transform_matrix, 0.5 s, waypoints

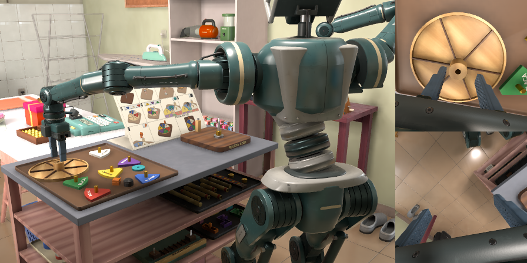R 330 -254 249, 0 0 -100, 0 100 0, 110. L 330 730 61, -1 0 -100, -86 -50 1, 51. Base. Camera -1065 612 530, 93 -25 -28, -26 -97 -1
right matrix: -1.000 0.000 0.000 0.330 0.000 1.000 0.000 -0.254 0.000 0.000 -1.000 0.249; gripper: 0.110
left matrix: 0.502 -0.865 -0.008 0.330 -0.865 -0.502 0.001 0.730 -0.005 0.007 -1.000 0.061; gripper: 0.051
base: 0.000 0.000 0.000

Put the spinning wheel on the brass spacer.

left matrix: 0.496 -0.868 -0.008 0.333 -0.868 -0.496 0.005 0.733 -0.008 0.005 -1.000 0.053
